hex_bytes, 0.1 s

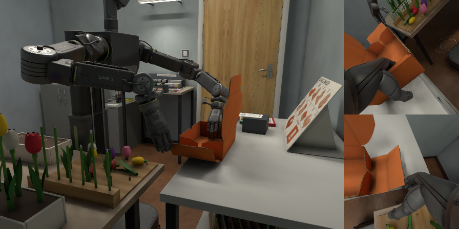R -30 272 803, 6 84 55, 45 46 -76, 70, tips 13 -2 104, 17 81 105, 3 81 105, -11 82 102, -23 80 90. L 181 346 1084, 3 100 6, 39 -7 92, 50, tips 13 -8 105, 17 -71 105, 3 -70 105, -10 -71 102, -24 -73 92. Base. Camera 413, 0 23 97, 100 0 0

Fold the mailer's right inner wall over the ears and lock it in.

87479E7C97687786C8237800800800800800800800800800800800800800800800800804800800800800591800800800800800800800800800800800800800800800800800800
